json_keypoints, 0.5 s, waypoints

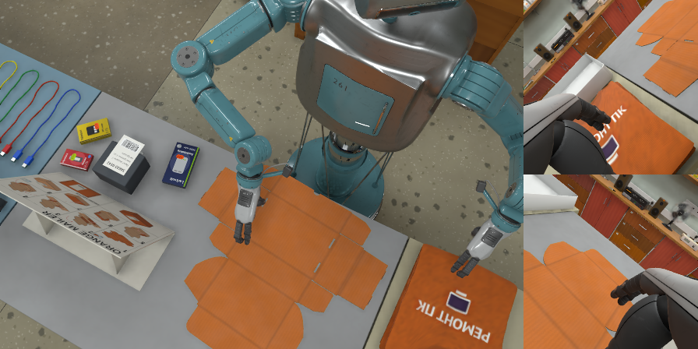R 520 -59 987, -2 13 -99, 98 17 0, 96, tips 15 -12 123, 21 106 124, 4 106 125. L 289 447 981, 0 0 -100, -100 0 0, 96, tips 15 12 123, 21 -106 124, 4 -106 125. Base. Camera 802 166 2170, -32 -22 -92, -55 84 -1
{"right": {"points": [522.9, -75.1, 1106.0, 462.9, -69.0, 987.1, 577.2, -49.0, 987.1], "thumb": [15.1, -12.1, 123.1], "index": [21.2, 105.7, 124.2], "middle": [4.0, 106.4, 125.3]}, "left": {"points": [289.2, 447.6, 1101.1, 231.1, 447.4, 981.2, 347.1, 447.3, 981.1], "thumb": [15.1, 12.0, 123.1], "index": [21.2, -105.7, 124.2], "middle": [4.1, -106.2, 125.3]}, "base": [0.0, 0.0, 0.000]}

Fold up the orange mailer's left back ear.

{"right": {"points": [522.6, -76.5, 1106.0, 462.7, -70.3, 987.2, 577.0, -50.2, 987.2], "thumb": [15.0, -12.0, 123.1], "index": [21.2, 105.6, 124.3], "middle": [4.0, 106.3, 125.3]}, "left": {"points": [289.1, 446.0, 1101.7, 231.0, 445.9, 981.7, 347.0, 445.9, 981.6]}, "base": [2.9, 8.6, 0.002]}
